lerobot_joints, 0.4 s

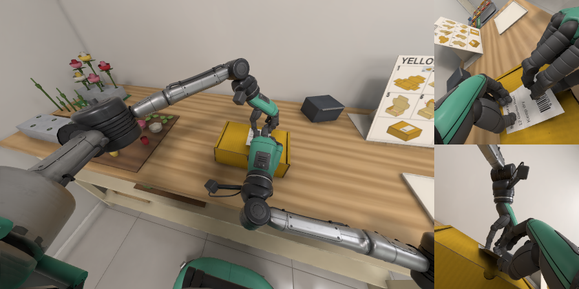R joints 54 30 -87 125 132 95 -96, 477 -16 949, 84 -6 -53, 53 -4 85, 22, tips 14 27 124, 24 64 126, 6 65 125, -10 40 66, -21 39 59. L joints 86 23 -73 75 97 -68 -39, 559 -23 932, 2 1 -100, -9 100 1, 20, tips 15 -29 124, 21 -64 125, 4 -65 125, -13 -65 122, -28 -67 109. Torso joints 223. Base. Camera 146 22 1274, 66 19 -72, 24 -97 -4
{"right_j1.pos": 54.0, "right_j2.pos": 30.5, "right_j3.pos": -86.5, "right_j4.pos": 125.2, "right_j5.pos": 132.2, "right_j6.pos": 95.2, "right_j7.pos": -95.8, "right_grip.pos": 23, "right_thumb_x.pos": 14.5, "right_thumb_y.pos": 27.4, "right_thumb_z.pos": 123.8, "right_index_x.pos": 23.9, "right_index_y.pos": 64.4, "right_index_z.pos": 125.8, "right_middle_x.pos": 6.4, "right_middle_y.pos": 64.5, "right_middle_z.pos": 125.1, "right_ring_x.pos": -9.7, "right_ring_y.pos": 40.2, "right_ring_z.pos": 65.7, "right_little_x.pos": -21.4, "right_little_y.pos": 38.6, "right_little_z.pos": 59.0, "left_j1.pos": 86.2, "left_j2.pos": 22.7, "left_j3.pos": -73.4, "left_j4.pos": 74.7, "left_j5.pos": 96.9, "left_j6.pos": -68.2, "left_j7.pos": -38.6, "left_grip.pos": 21, "left_thumb_x.pos": 14.9, "left_thumb_y.pos": -29.5, "left_thumb_z.pos": 124.4, "left_index_x.pos": 20.9, "left_index_y.pos": -63.7, "left_index_z.pos": 125.1, "left_middle_x.pos": 3.8, "left_middle_y.pos": -65.0, "left_middle_z.pos": 125.0, "left_ring_x.pos": -12.6, "left_ring_y.pos": -65.5, "left_ring_z.pos": 122.0, "left_little_x.pos": -27.7, "left_little_y.pos": -66.8, "left_little_z.pos": 109.3, "t1.pos": 223.2, "forward.pos": 0.0, "left.pos": 0.0, "turn_left.pos": 0.0}

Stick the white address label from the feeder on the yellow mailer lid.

{"right_j1.pos": 47.5, "right_j2.pos": 28.4, "right_j3.pos": -83.1, "right_j4.pos": 133.5, "right_j5.pos": 134.9, "right_j6.pos": 100.6, "right_j7.pos": -104.5, "right_grip.pos": 21, "right_thumb_x.pos": 15.2, "right_thumb_y.pos": 29.1, "right_thumb_z.pos": 124.3, "right_index_x.pos": 23.9, "right_index_y.pos": 64.3, "right_index_z.pos": 125.8, "right_middle_x.pos": 6.4, "right_middle_y.pos": 64.2, "right_middle_z.pos": 124.9, "right_ring_x.pos": -9.7, "right_ring_y.pos": 40.2, "right_ring_z.pos": 65.7, "right_little_x.pos": -21.2, "right_little_y.pos": 38.6, "right_little_z.pos": 59.2, "left_j1.pos": 85.6, "left_j2.pos": 22.5, "left_j3.pos": -73.9, "left_j4.pos": 74.1, "left_j5.pos": 96.5, "left_j6.pos": -67.9, "left_j7.pos": -39.0, "left_grip.pos": 28, "left_thumb_x.pos": 15.9, "left_thumb_y.pos": -27.7, "left_thumb_z.pos": 124.4, "left_index_x.pos": 20.9, "left_index_y.pos": -72.0, "left_index_z.pos": 126.9, "left_middle_x.pos": 3.5, "left_middle_y.pos": -67.8, "left_middle_z.pos": 126.3, "left_ring_x.pos": -12.6, "left_ring_y.pos": -65.4, "left_ring_z.pos": 122.0, "left_little_x.pos": -27.6, "left_little_y.pos": -66.7, "left_little_z.pos": 109.3, "t1.pos": 222.6, "forward.pos": 0.0, "left.pos": 0.0, "turn_left.pos": 0.0}
